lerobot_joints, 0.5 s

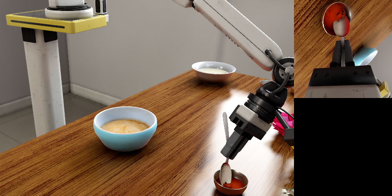R joints 8 90 33 -28 80 -144, 650 -164 63, -39 -40 -83, -44 -71 55, 7. Camera 766 -730 404, -44 81 -38, 88 48 1
{"j1.pos": 8.1, "j2.pos": 89.7, "j3.pos": 33.4, "j4.pos": -27.6, "j5.pos": 79.9, "j6.pos": -143.6, "grip.pos": 10}

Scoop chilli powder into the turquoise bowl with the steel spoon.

{"j1.pos": 5.6, "j2.pos": 79.7, "j3.pos": 57.4, "j4.pos": -41.8, "j5.pos": 59.1, "j6.pos": -129.6, "grip.pos": 0}
